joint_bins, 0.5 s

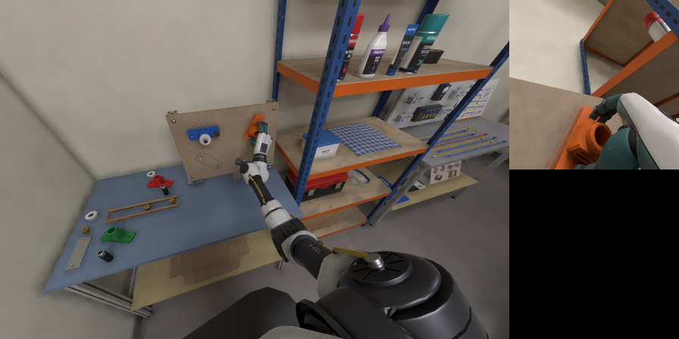R joints 33 11 65 55 38 -20, 693 -411 1135, 97 -26 1, -14 -48 87, 65, tips 15 6 124, 24 86 125, 6 86 125, -10 42 59, -21 39 54. Torso joints 434. Base. Head -30 42. Camera 67 -46 1544, 64 -37 -67, -50 -87 0

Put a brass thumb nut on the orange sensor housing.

123 129 137 134 126 122 168 128 130 128 128 127 128 128 128 128 128 127 131 128 128 130 128 128 128 128 128 128
